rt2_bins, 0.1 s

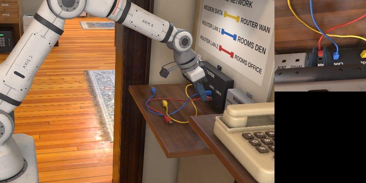R 731 11 931, 47 -6 -88, 10 99 -2, 14. Camera 154 -910 1370, 32 87 -38, 94 -32 5

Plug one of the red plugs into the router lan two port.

0 130 127 128 128 128 128 255
